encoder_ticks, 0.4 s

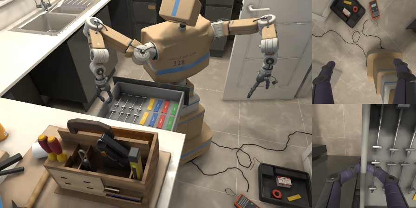R joints 56 144 -63 136 -68 21 49, 65 -540 837, 0 0 -100, 71 71 0, 6, tips 0 -13 146, 0 10 147. L joints 118 30 -111 86 -83 20 -126, 453 279 826, 0 0 -100, 0 -100 0, 126, tips 0 75 146, 0 -74 147. Torso joints 339. Camera 1066 -712 1738, -64 32 -70, 48 88 -4
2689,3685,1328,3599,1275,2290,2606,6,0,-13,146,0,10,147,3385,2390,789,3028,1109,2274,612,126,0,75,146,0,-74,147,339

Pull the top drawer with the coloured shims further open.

2689,3686,1331,3598,1274,2292,2605,21,0,-20,146,0,20,146,3385,2390,789,3028,1109,2274,612,126,0,75,146,0,-74,147,339
